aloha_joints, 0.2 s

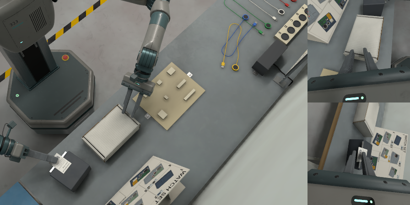R joints 45 79 -51 129 -120 34 -54, 602 -306 71, 71 48 -51, 53 11 84, 20. L joints 83 39 -78 101 -87 57 -10, 677 49 85, 24 -62 -74, -94 -35 0, 32. Torso joints 609. Base. Camera 1005 -297 1395, -20 32 -93, 72 69 8
[1.456, 0.686, -1.370, 1.761, -1.519, 0.987, -0.177, 0.25, 0.791, 1.370, -0.892, 2.248, -2.100, 0.598, -0.935, 0.16, 0.609, 0.000, 0.000, 0.000]

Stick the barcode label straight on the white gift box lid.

[1.455, 0.684, -1.370, 1.756, -1.518, 0.987, -0.181, 0.25, 0.791, 1.371, -0.894, 2.244, -2.093, 0.595, -0.941, 0.00, 0.609, 0.000, 0.000, 0.000]
